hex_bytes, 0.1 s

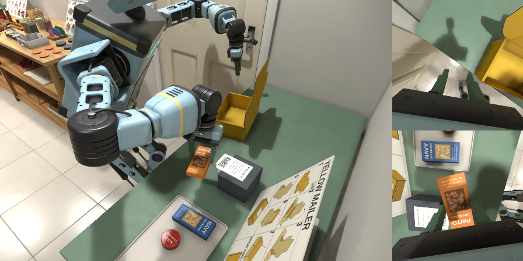R 16 578 568, -4 99 -10, -95 -1 31, 57. L 209 560 1155, 16 99 -4, -24 0 -97, 42. Base. Camera 715, 0 64 77, 100 0 0

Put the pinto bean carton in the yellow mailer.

6AD7B67D882080069799E8008008008008008009E3800800800
